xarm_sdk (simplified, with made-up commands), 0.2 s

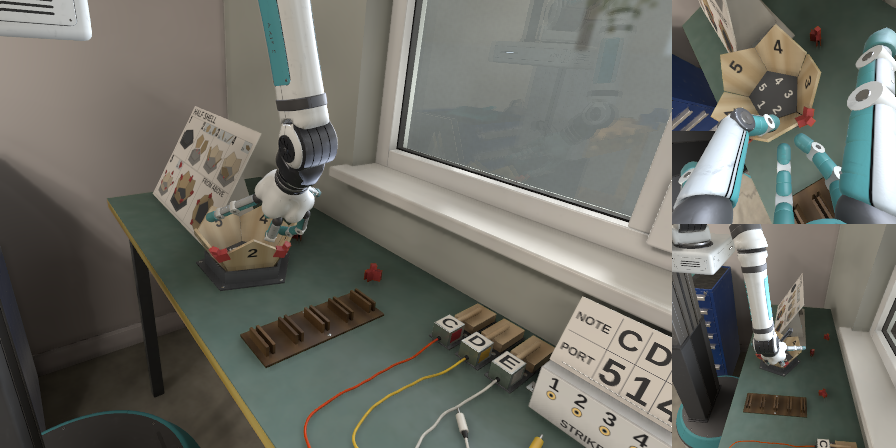R 421 -180 157, 12 62 -78, -1 -78 -62, 28, tips 0 -22 146, 112 -36 130, 12 18 147, -13 17 147, -113 -37 129. Base. Camera 50 -834 486, 58 71 -40, 79 -60 7
arm.set_servo_cartesian([421.1, -179.7, 156.7, -141.2, -5.0, -4.9])
arm.set_gripper_position(148)
arm.move_thumb(0.0, -22.2, 146.4)
arm.move_index(111.6, -36.0, 130.4)
arm.move_middle(12.4, 17.6, 146.5)
arm.move_ring(-12.9, 17.3, 146.6)
arm.move_little(-112.6, -36.7, 129.3)
base.move(0.0, 0.0, 0.0)

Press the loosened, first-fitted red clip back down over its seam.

arm.set_servo_cartesian([387.9, -170.1, 159.3, -138.2, -5.1, -22.7])
arm.set_gripper_position(149)
arm.move_thumb(0.0, -22.4, 147.1)
arm.move_index(113.6, -36.8, 128.4)
arm.move_middle(11.9, 17.0, 146.0)
arm.move_ring(-12.3, 17.5, 146.7)
arm.move_little(-112.9, -36.7, 129.5)
base.move(0.0, 0.1, 0.0)
